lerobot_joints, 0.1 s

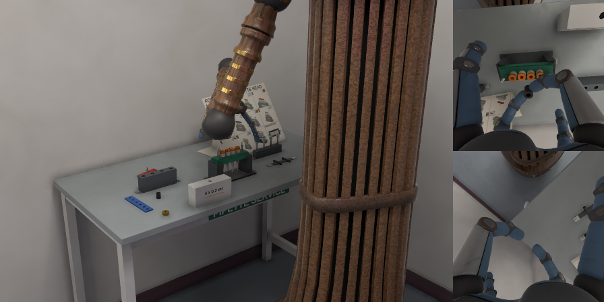R joints 59 -12 -57 120 -11 -113 -32, 471 -204 169, 0 -1 -100, 91 42 0, 32, tips 0 -25 163, 146 0 157, 0 26 163, -146 0 157. L joints -67 -28 58 127 25 -109 -4, 421 309 178, 0 1 -100, -90 43 0, 12, tips 0 16 162, 116 0 177, 0 -16 162, -115 0 177. Torso joints 590. Base. Camera -1631 800 909, 91 -21 -35, -23 -97 -1
{"right_j1.pos": 59.3, "right_j2.pos": -11.7, "right_j3.pos": -57.2, "right_j4.pos": 120.3, "right_j5.pos": -11.1, "right_j6.pos": -113.3, "right_j7.pos": -31.9, "right_grip.pos": 16, "right_thumb_x.pos": 0.0, "right_thumb_y.pos": -25.3, "right_thumb_z.pos": 162.6, "right_index_x.pos": 145.8, "right_index_y.pos": 0.0, "right_index_z.pos": 157.5, "right_middle_x.pos": -0.1, "right_middle_y.pos": 26.0, "right_middle_z.pos": 163.1, "right_ring_x.pos": -145.9, "right_ring_y.pos": 0.0, "right_ring_z.pos": 157.5, "left_j1.pos": -67.1, "left_j2.pos": -28.5, "left_j3.pos": 58.2, "left_j4.pos": 126.6, "left_j5.pos": 24.9, "left_j6.pos": -109.0, "left_j7.pos": -4.5, "left_grip.pos": 6, "left_thumb_x.pos": 0.0, "left_thumb_y.pos": 15.8, "left_thumb_z.pos": 161.9, "left_index_x.pos": 115.6, "left_index_y.pos": 0.1, "left_index_z.pos": 176.9, "left_middle_x.pos": 0.1, "left_middle_y.pos": -15.6, "left_middle_z.pos": 161.8, "left_ring_x.pos": -115.1, "left_ring_y.pos": -0.2, "left_ring_z.pos": 176.7, "t1.pos": 589.8, "forward.pos": 0.0, "left.pos": 0.0, "turn_left.pos": 0.0}

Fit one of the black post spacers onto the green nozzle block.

{"right_j1.pos": 59.2, "right_j2.pos": -11.7, "right_j3.pos": -57.3, "right_j4.pos": 120.3, "right_j5.pos": -11.1, "right_j6.pos": -113.3, "right_j7.pos": -31.8, "right_grip.pos": 16, "right_thumb_x.pos": 0.0, "right_thumb_y.pos": -25.4, "right_thumb_z.pos": 162.6, "right_index_x.pos": 145.3, "right_index_y.pos": 0.0, "right_index_z.pos": 157.8, "right_middle_x.pos": -0.1, "right_middle_y.pos": 26.1, "right_middle_z.pos": 163.1, "right_ring_x.pos": -146.7, "right_ring_y.pos": 0.0, "right_ring_z.pos": 157.1, "left_j1.pos": -65.3, "left_j2.pos": -22.0, "left_j3.pos": 55.9, "left_j4.pos": 124.6, "left_j5.pos": 19.1, "left_j6.pos": -110.7, "left_j7.pos": 9.1, "left_grip.pos": 0, "left_thumb_x.pos": 0.0, "left_thumb_y.pos": 11.5, "left_thumb_z.pos": 159.0, "left_index_x.pos": 115.9, "left_index_y.pos": 0.1, "left_index_z.pos": 177.1, "left_middle_x.pos": -0.1, "left_middle_y.pos": -7.0, "left_middle_z.pos": 155.9, "left_ring_x.pos": -115.1, "left_ring_y.pos": -0.2, "left_ring_z.pos": 176.7, "t1.pos": 590.0, "forward.pos": 0.0, "left.pos": -0.1, "turn_left.pos": 0.0}
